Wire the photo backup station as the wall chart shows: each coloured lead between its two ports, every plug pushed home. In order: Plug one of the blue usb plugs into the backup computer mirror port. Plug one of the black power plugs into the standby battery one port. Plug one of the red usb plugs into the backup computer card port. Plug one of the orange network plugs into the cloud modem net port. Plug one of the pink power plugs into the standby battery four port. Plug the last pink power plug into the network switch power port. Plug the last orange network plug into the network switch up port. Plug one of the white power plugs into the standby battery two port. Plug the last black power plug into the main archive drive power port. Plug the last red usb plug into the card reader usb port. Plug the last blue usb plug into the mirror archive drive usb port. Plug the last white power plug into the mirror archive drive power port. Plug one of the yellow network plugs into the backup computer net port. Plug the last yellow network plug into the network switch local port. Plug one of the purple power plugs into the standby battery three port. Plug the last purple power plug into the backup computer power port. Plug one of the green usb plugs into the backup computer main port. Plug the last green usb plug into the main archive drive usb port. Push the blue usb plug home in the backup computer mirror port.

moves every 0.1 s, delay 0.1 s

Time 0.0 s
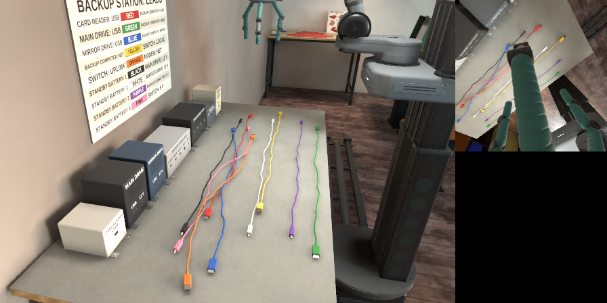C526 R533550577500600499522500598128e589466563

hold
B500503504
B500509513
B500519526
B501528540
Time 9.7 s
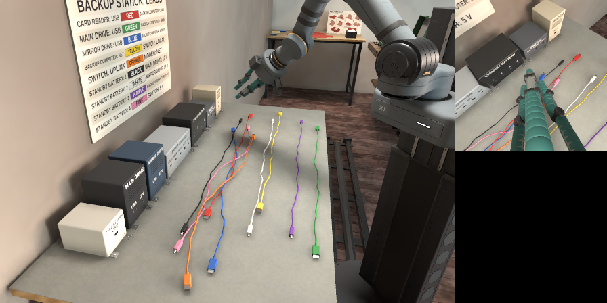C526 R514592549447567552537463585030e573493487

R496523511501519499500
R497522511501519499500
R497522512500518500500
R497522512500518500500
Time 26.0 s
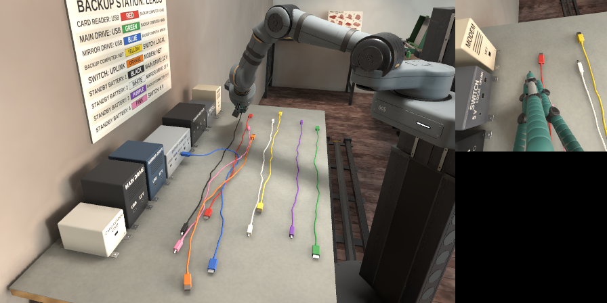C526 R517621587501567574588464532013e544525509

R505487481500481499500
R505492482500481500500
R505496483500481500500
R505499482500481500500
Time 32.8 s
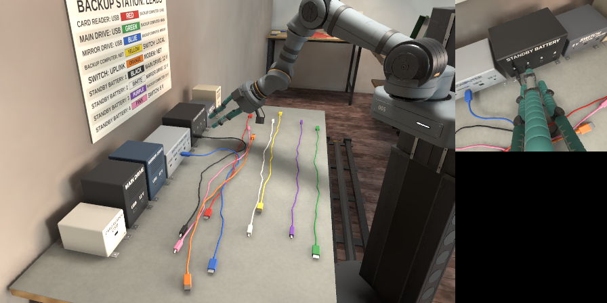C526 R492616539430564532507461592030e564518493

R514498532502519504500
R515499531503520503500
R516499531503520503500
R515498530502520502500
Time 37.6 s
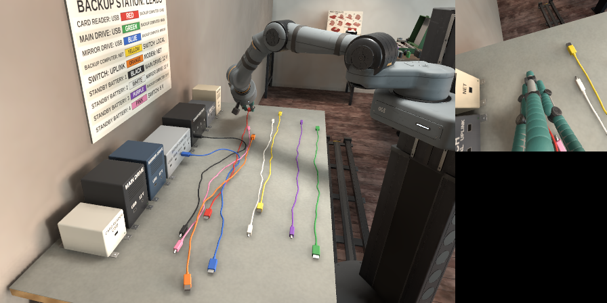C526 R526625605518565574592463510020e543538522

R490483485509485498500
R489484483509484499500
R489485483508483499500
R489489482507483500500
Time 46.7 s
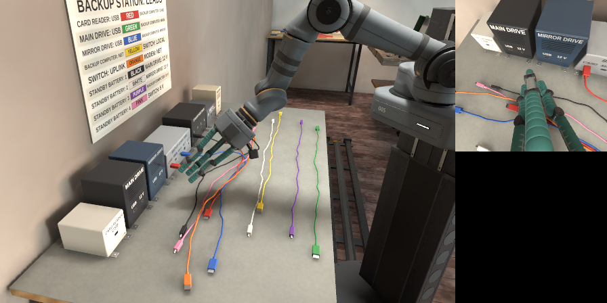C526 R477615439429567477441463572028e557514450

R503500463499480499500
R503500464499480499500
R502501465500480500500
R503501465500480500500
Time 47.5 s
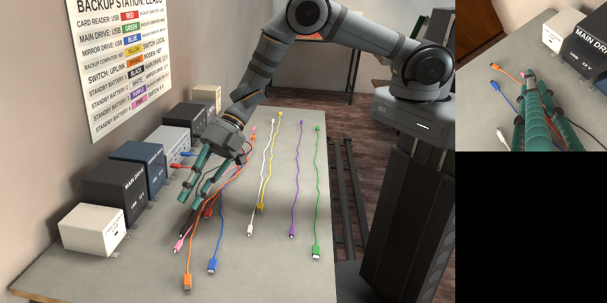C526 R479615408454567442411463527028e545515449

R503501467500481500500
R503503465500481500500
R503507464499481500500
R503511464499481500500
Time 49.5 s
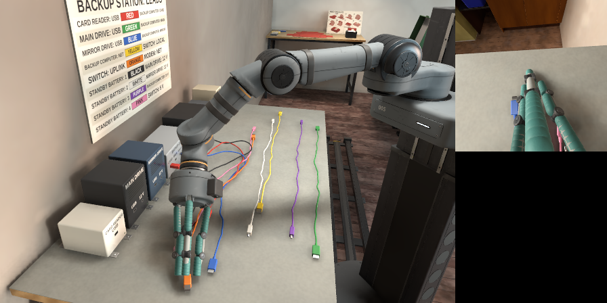C526 R483632372499567426413463468028e529546438

hold
hold
R499503499500500500490
R499504499500500500490
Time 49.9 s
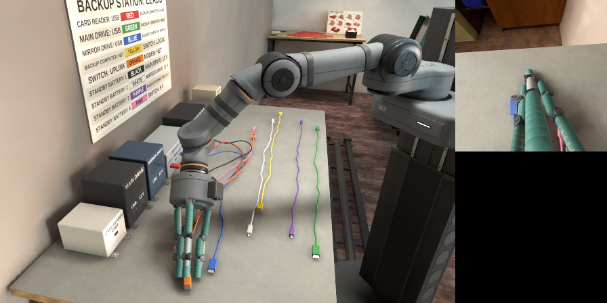C526 R483633373498567426413463469028e529548438

R499504499500500500490
R499503499500500500490
R500502499500500500490
R500502499500500500490
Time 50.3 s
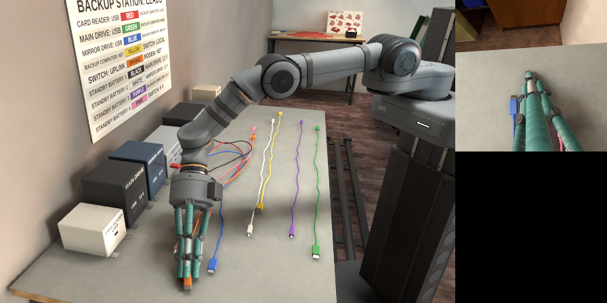C526 R483634373499567426413463469019e529549438

R500502499500500500491
hold
hold
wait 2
R500489502500501500500
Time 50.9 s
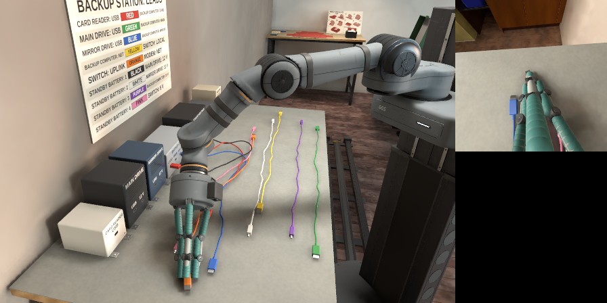C526 R482634373498567425413463469018e529549438

R500476506500503500500
R501471517501507500500
R503475530500511500500e509459510
R502480540500515500500e514463515
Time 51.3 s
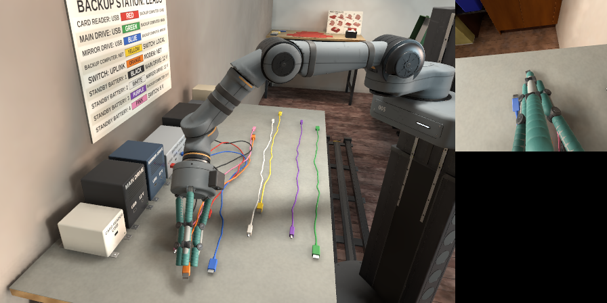C526 R482626376493567426411463474018e530537439

R502483546500517499500e516465520
R502485548500518499500e515470522
R502487550500518499500e518476522
R502490551500518499500e517479523
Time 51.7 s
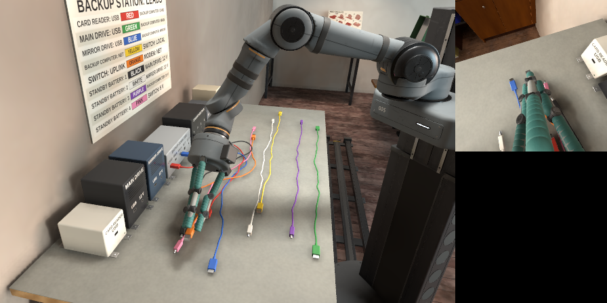C526 R483618395475566430407462498018e537522447

R503493551500519499500e516483523
R502497553500519500500e517489523
R503499554500518500500
R503500555501518500500
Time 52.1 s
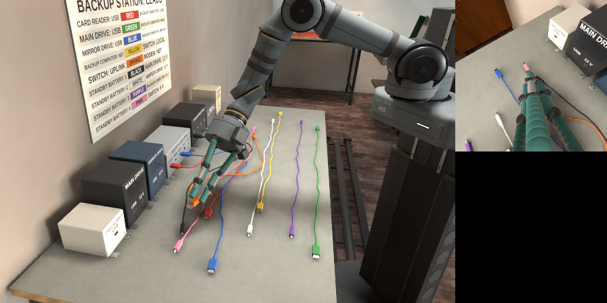C526 R485615418456566439410463524018e545514457

R503501556501519499500
R504500555500519499500
R504500554500519500500
R504501554500518500500
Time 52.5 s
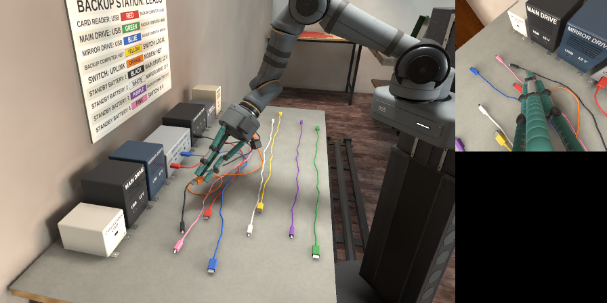C526 R486615442441567454420463548018e552511467

R505501555500518500500
R505500555500518499500
R506500555501518499500
R506500554501518500500e515500514
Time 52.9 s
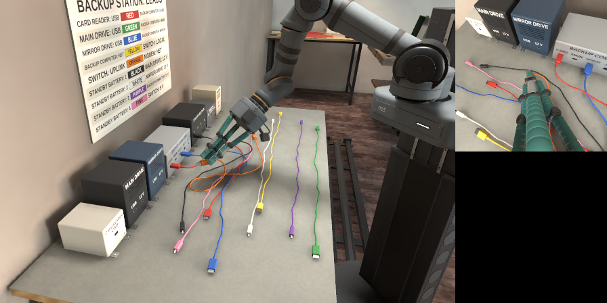C526 R489615466431567471436463568018e557511476

R506500555500518500500e515502514
R506500555500518500500
R506500555501518500500
R507501555501518500500
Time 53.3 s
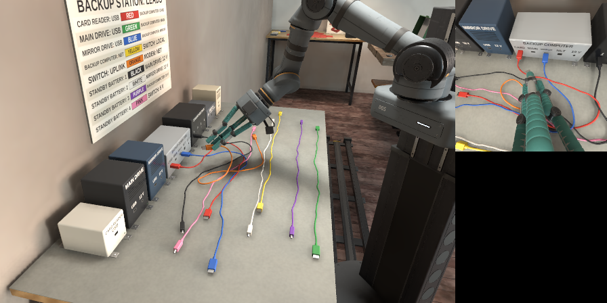C526 R491615490426567491456463582018e563511483

R507500555500518500500
R507500555500518500500
R507500556500518499500
R508499555501518499500
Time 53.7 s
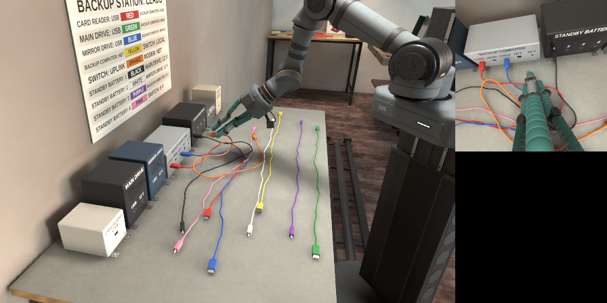C526 R495615514426567510480463591018e566512489

R509499554501517500500
R510500554501516500500
R511500554500515500500
R512500553500515500500
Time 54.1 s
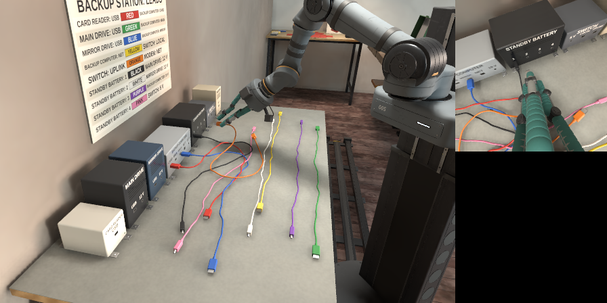C526 R499615538432567529503463593018e567513495

R513499553501515500500
R513499553501514500500
R512500554500513500500
R512500554500508500500
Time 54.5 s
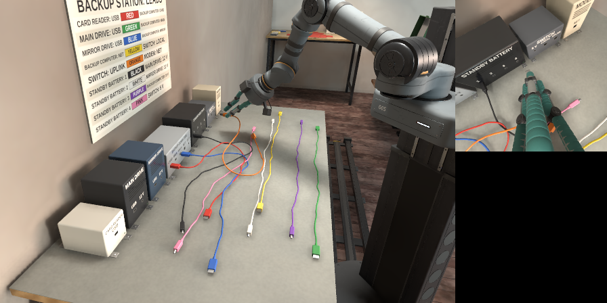C526 R504615561439567543523463590018e567516503

R511499553
R511498552501495500500
R511498551501488500500
R511499551500485501500
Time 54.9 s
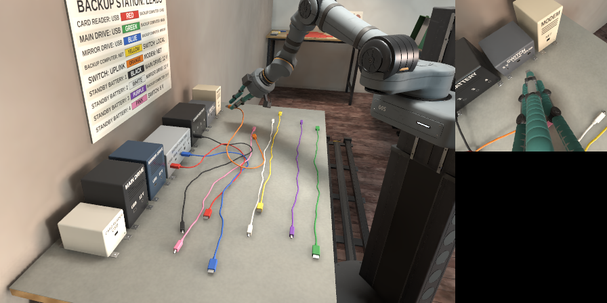C526 R509615584442567546527462589018e568518519

R511499551499485501500
R511499550499485500500
R509500546500485500500
R501503538500488501500
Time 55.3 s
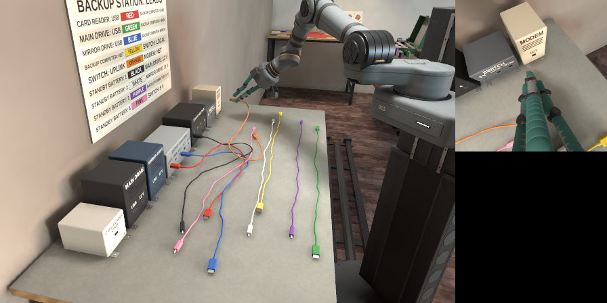C526 R513614607434567533508463592018e575520546

R491507529500491501500
R483509518
R481508508
R487505501
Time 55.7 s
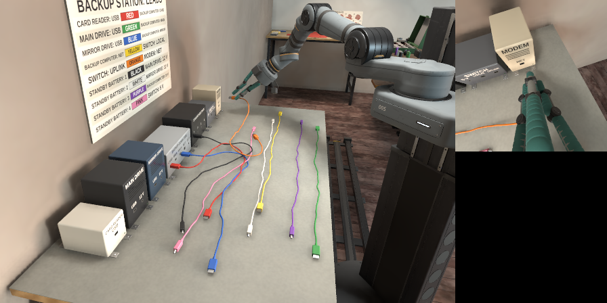C526 R511617621430567523495463593018e579529562

hold
R499500500
R499500500500499500500
hold
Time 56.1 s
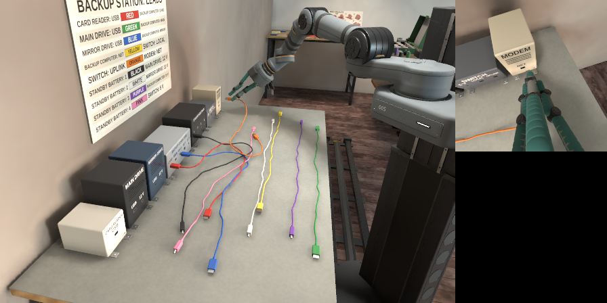C526 R508618621430567524496463593018e577531562

hold
R496508497500501500500
R492516495500501501500
R490518495e493520494
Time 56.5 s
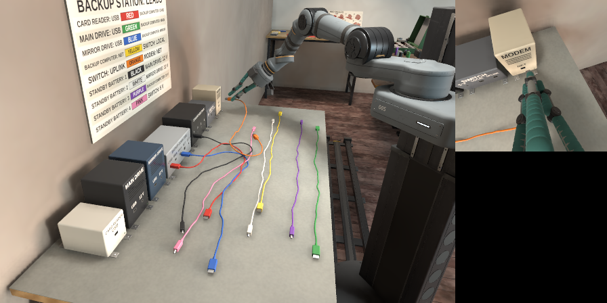C526 R508619621430567523495463593018e576532562

R491515497e494517495
R492510498
R493505499
R494503500
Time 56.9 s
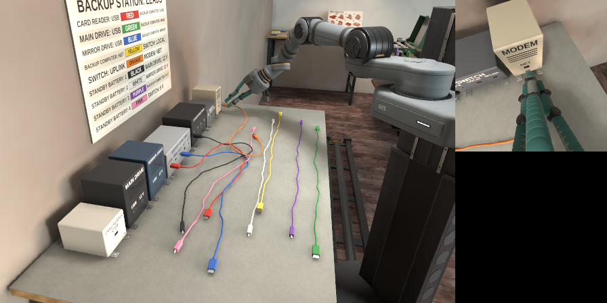C526 R503626619429566523496463593018e574539560

R494501501
R494500502
R494499502
R493499502
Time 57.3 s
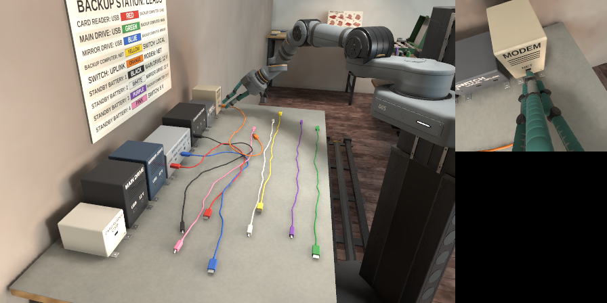C526 R501627620429566524496463593018e573541561

R492500501
R490500501
R489500501
R491500501
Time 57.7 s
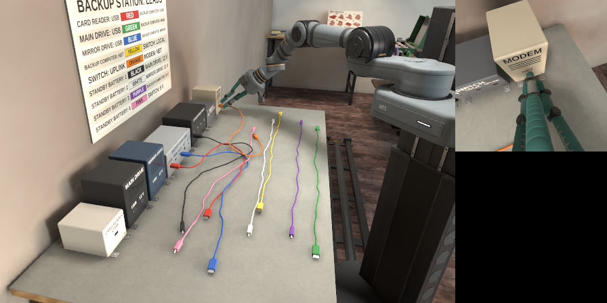C526 R499627620429567524496463593018e572541561

hold
hold
R490500502
R488500502
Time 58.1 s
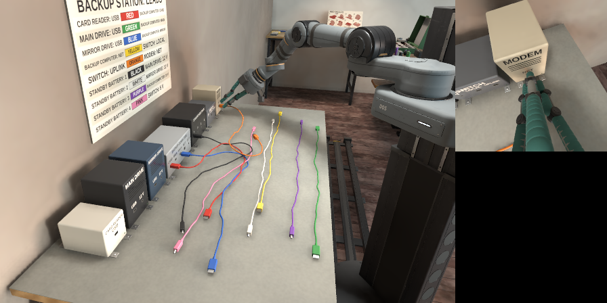C526 R499627620430567523496463593018e572542561

R488500502
hold
hold
R497499500
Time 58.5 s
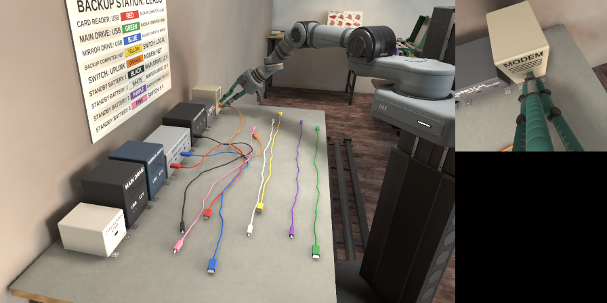C526 R497627621430567523496463593018e571542562

R501499499
R502499499
hold
R502499499500500500500
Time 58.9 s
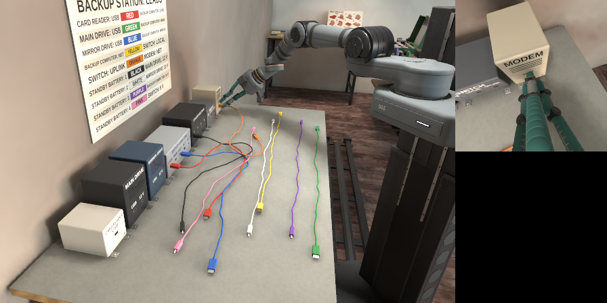C526 R497627621429566524496463593018e571542561

hold
hold
R502499499500500500510
R502499499500500500508
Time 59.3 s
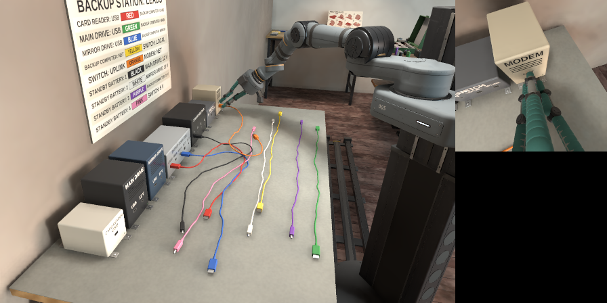C526 R497627620429566524496462593018e571542561

hold
R500500500
hold
hold
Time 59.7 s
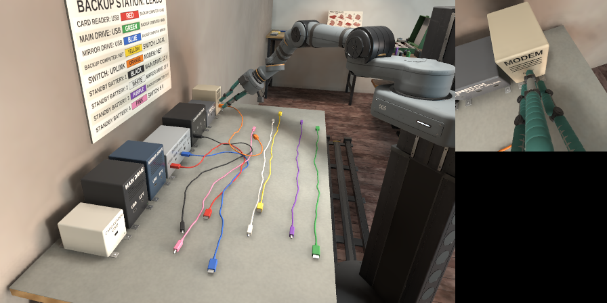C526 R498626620429566524496462593026e571541561

R509491498
R518481495
R521476489500499500500
R518479480500496500500
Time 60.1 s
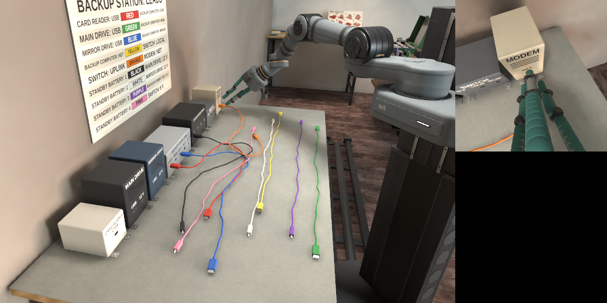C526 R503621619429566524496462592026e573536560

R509486469499493499500
R500493458499490499500
R493497450499488500500
R492499446500488500500
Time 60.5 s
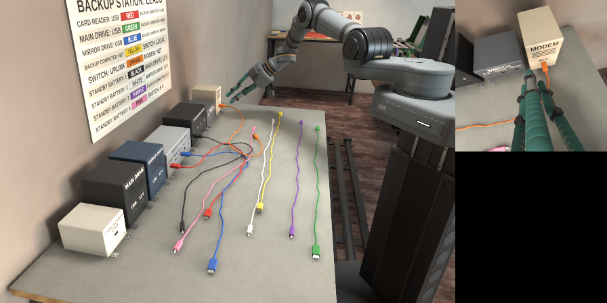C526 R506616604427566516486462592026e575525555

R491499446500488500500
R491499445499487500500e493491480
R491500445499487499500
R491500446499487499500
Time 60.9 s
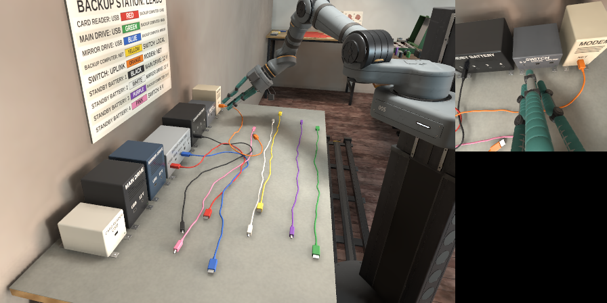C526 R502615581425566503470462588026e571520546

R491499445499487500500
R492500445499487500500
R492499446500487500500
R492500447500487500500
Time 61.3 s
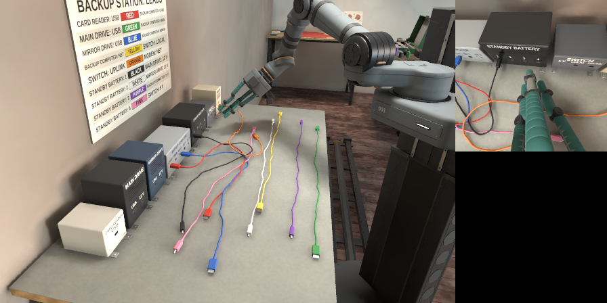C526 R498615558426567490455462581026e567516538

R492500446499487500500
R492500447499487500500
R492500447500488500500
R492500446500488500500
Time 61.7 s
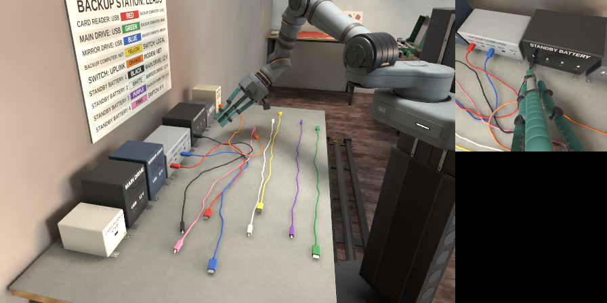C526 R495615535429567476440462571026e562514530

R492500447500487500500
R492500447500487500500
R492501447499487500500e486500474
R492501447499487500500
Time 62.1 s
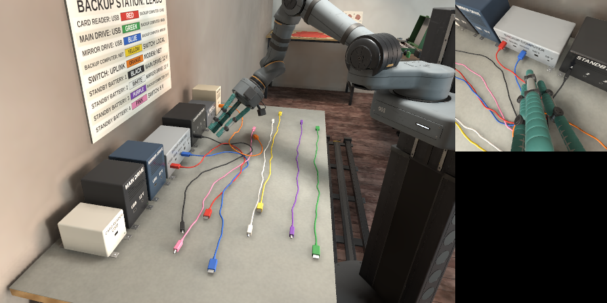C526 R491615511435567464428462558026e556512521

R493500447500487500500
R493500447500487500500
R492500448500487500500
R492500448500487500500
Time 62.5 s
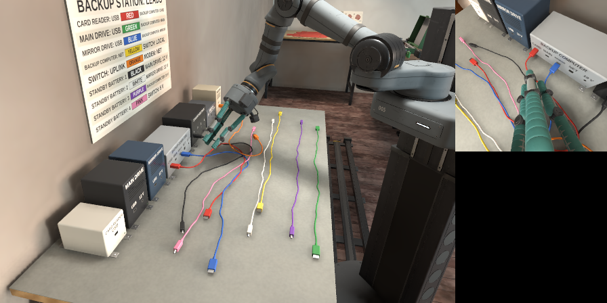C526 R488615488443567451418462543026e549512509

R493500447500487500500
R493500448500488500500
R493500447500488500500
R493500448500487500500
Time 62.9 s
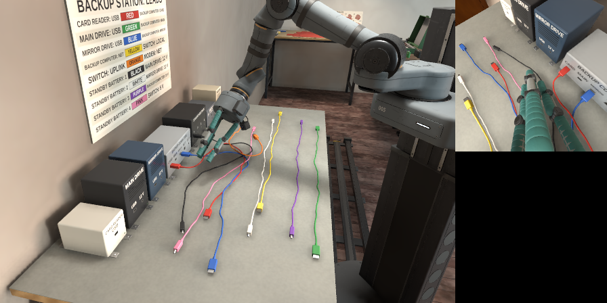C526 R484615465454567442411462527026e541512497

R493501448500487500500
R493502449499488500500
R493504450499489500500
R493506451500489500500
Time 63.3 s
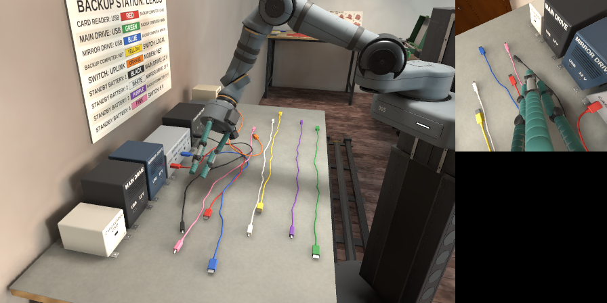C526 R481616442466567434408463510026e535514483

R493507451500490500500
R493508452500490501500
R494508453500490501500
R493508453500491500500
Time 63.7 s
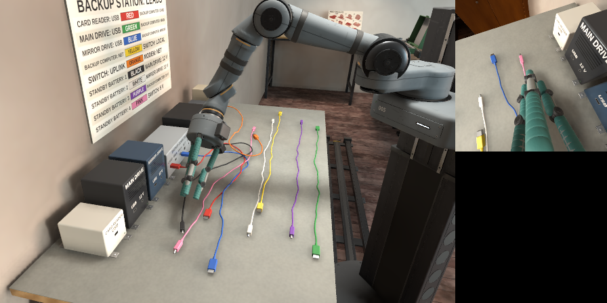C526 R478619421477567429407463494026e529520470

R493508453500491500500
R493508455500491501500
R494506464499493501500
R496504475499495501500
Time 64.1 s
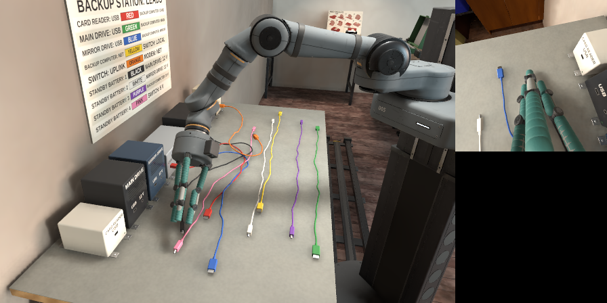C526 R476623401488567427409463481026e526529458

R497502487
R498501495
R499500499500500500500
hold
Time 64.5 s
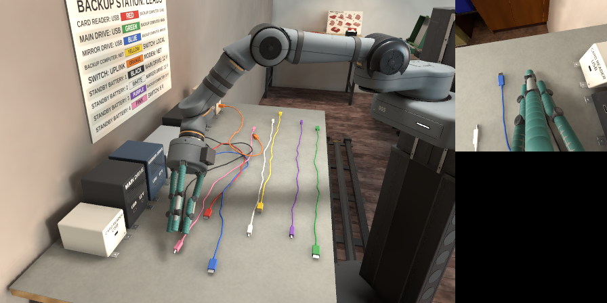C526 R475624395490567426410463478026e525534454

hold
hold
R501508504500507500500
R502515509501512500500
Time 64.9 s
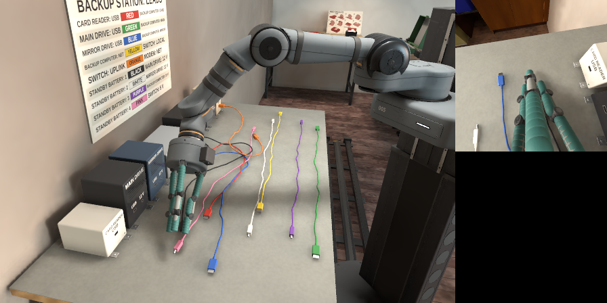C526 R474624396489567426410462479026e525534454

R502518509502511500500e505499495
R501517507502508500500
R501514503501504499500
R500510501
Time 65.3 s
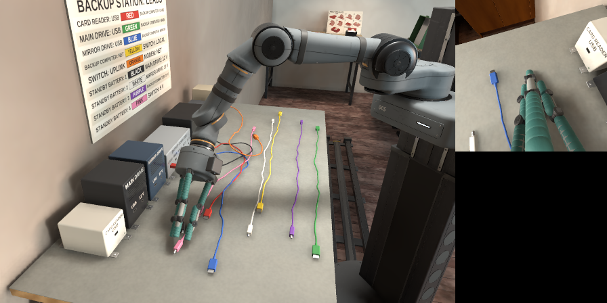C526 R475631399479568430407463492026e527534453

R500505501
hold
hold
hold
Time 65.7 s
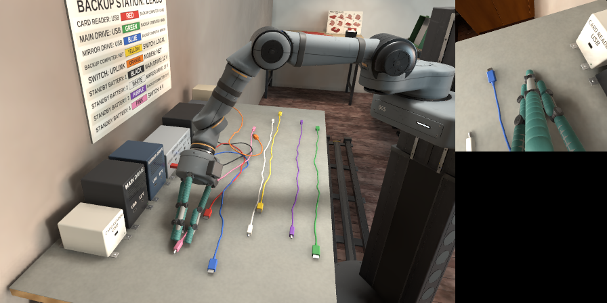C526 R475633399479568430407464492026e526536453

R499502497499501501500
R499504495498501501500
R500503496
hold
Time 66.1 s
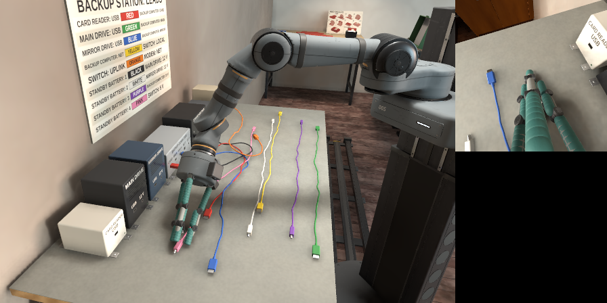C526 R475634399478567429407463493026e526537453

R499502497
hold
R500502497500500500474
R500504498
